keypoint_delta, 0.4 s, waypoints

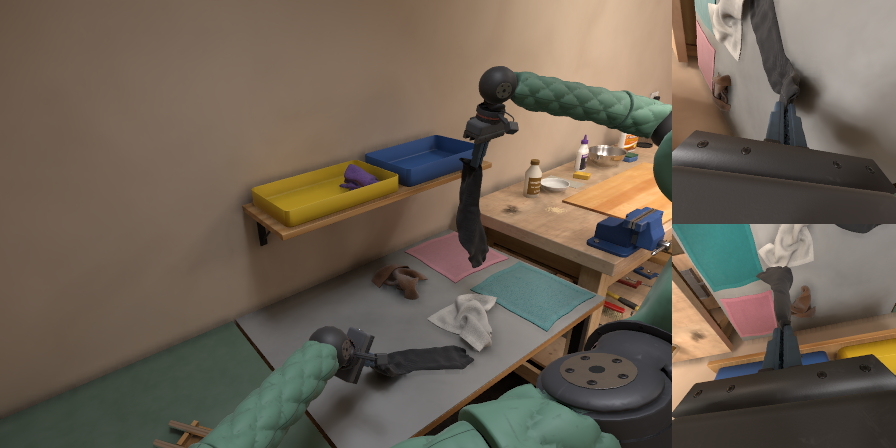R 356 387 1144, -12 98 17, -82 0 -58, 3. L 35 756 811, 43 70 57, -42 71 -56, 4. Camera 856, -3 43 90, 100 6 0

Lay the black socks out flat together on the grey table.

R500500501503501502495501497 L486547474493510490490519487
